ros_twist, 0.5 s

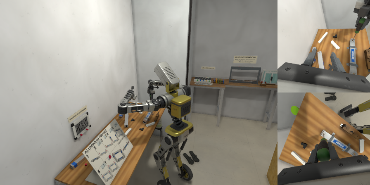R 468 -99 189, 0 0 -100, -98 22 0, 28. L 472 192 290, 65 -45 -62, -75 -54 -39, 48. Base. Camera -946 1119 1061, 74 -54 -39, -61 -79 -6

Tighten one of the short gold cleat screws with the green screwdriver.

right_twist: {linear: {x: 0.000, y: -0.001, z: 0.016}, angular: {x: 0.00, y: 0.00, z: 1.04}}
right_gripper: {position: 0.000}
left_twist: {linear: {x: 0.000, y: 0.000, z: 0.000}, angular: {x: 0.00, y: 0.00, z: 0.00}}
left_gripper: {position: 0.048}
cmd_vel: {linear: {x: 0.000, y: 0.000}, angular: {z: 0.000}}
